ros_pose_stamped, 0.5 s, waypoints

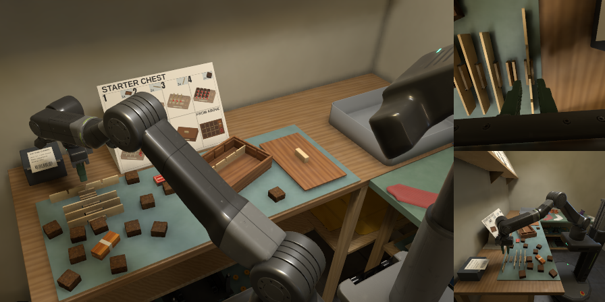R 724 278 924, 0 0 -100, 100 0 0, 22. Base. Camera -312 363 1741, 69 -40 -60, -48 -88 2
pose: {position: {x: 0.7244, y: 0.2783, z: 0.9241}, orientation: {x: 0.708, y: 0.707, z: -0.002, w: 0.000}}
gripper: {position: 0.0223}
base: {forward: 0.0000, left: 0.0000, turn_left: 0.000}

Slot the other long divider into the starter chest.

pose: {position: {x: 0.7245, y: 0.2784, z: 0.8827}, orientation: {x: 0.711, y: 0.704, z: -0.003, w: 0.000}}
